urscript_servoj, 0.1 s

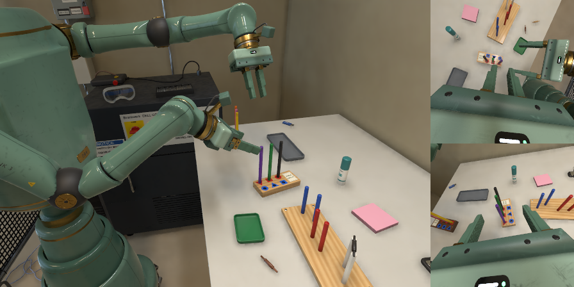R joints 31 -11 -18 92 160 75 -23, 615 -10 191, 77 33 -54, 39 -92 0, 82. L joints 95 15 -82 47 -103 87 -62, 651 71 298, 18 -46 -87, -92 -39 1, 22. Torso joints 409. Camera 560 -578 513, -5 87 -49, 100 2 -5
servoj([0.5435, -0.1954, -0.3207, 1.6019, 2.7908, 1.3096, -0.4077]) # right
rq_move(65) # right
servoj([1.6550, 0.2568, -1.4228, 0.8178, -1.7968, 1.5189, -1.0839]) # left
rq_move(204) # left
set_torso([0.409])

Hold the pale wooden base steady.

servoj([0.5480, -0.1997, -0.3212, 1.6296, 2.7768, 1.3316, -0.4173]) # right
servoj([1.6782, 0.2790, -1.4338, 0.8646, -1.7870, 1.5112, -1.0553]) # left
set_torso([0.385])
